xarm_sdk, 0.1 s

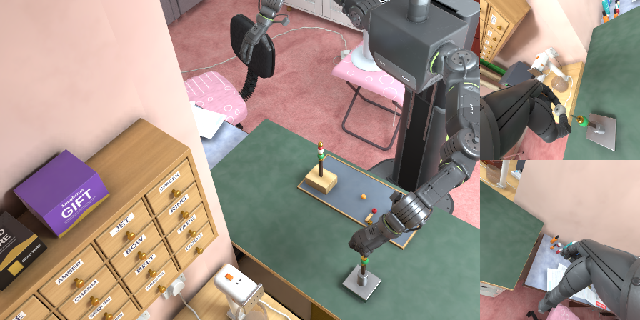R 456 -350 316, 0 0 -100, 100 0 0, 81, tips 13 -10 103, 18 89 104, 3 90 105, -11 90 102, -24 88 86. L 653 444 229, 0 0 -100, -89 46 0, 7, tips 15 -25 90, 15 -51 91, 6 -38 54, -9 -36 48, -18 -35 44. Base. Camera 1162 920 1433, -26 -60 -76, -83 53 -14
right.set_servo_cartesian([456.1, -349.6, 316.1, -179.9, 0.0, 90.0])
right.set_gripper_position(850)
right.move_thumb(12.5, -10.4, 103.3)
right.move_index(17.7, 89.0, 104.3)
right.move_middle(3.3, 89.6, 105.3)
right.move_ring(-10.5, 89.9, 102.2)
right.move_little(-23.7, 87.8, 85.8)
left.set_servo_cartesian([653.1, 444.4, 229.2, 179.9, 0.2, -117.4])
left.set_gripper_position(72)
left.move_thumb(15.0, -25.0, 90.2)
left.move_index(15.0, -51.3, 91.3)
left.move_middle(5.6, -37.5, 54.0)
left.move_ring(-8.7, -35.6, 48.3)
left.move_little(-18.1, -34.9, 43.8)
base.move(0.0, 0.0, 0.0)

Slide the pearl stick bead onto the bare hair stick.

right.set_servo_cartesian([456.1, -349.5, 316.2, -179.8, -0.1, 90.0])
left.set_servo_cartesian([651.7, 443.9, 224.4, 179.9, 0.1, -117.3])
left.set_gripper_position(0)
left.move_thumb(15.4, -28.8, 88.9)
left.move_index(15.4, -47.6, 89.7)
left.move_middle(5.6, -37.5, 53.9)
left.move_ring(-8.9, -35.7, 48.1)
left.move_little(-17.8, -34.9, 43.7)
base.move(-0.1, 0.0, 0.0)
